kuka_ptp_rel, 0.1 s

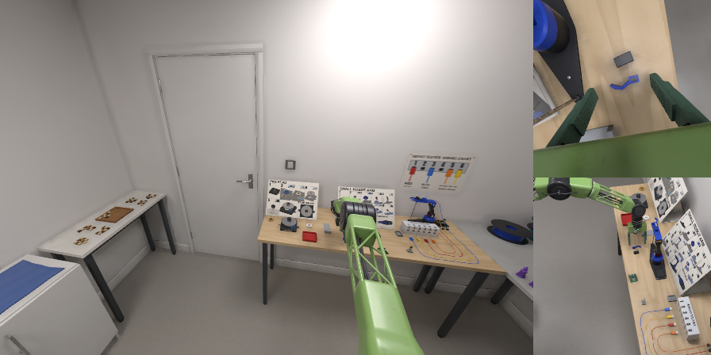R joints 3 79 44 159 -59 100, 1154 -139 46, -1 -31 -95, -100 4 0, 89. Torso joints 816. Base. Camera 31 211 970, 89 16 -42, 18 -98 0

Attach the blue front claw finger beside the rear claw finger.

PTP_REL {A1 0.07, A2 0.17, A3 0.10, A4 -0.06, A5 0.27, A6 0.05}
GRIP(65.5)
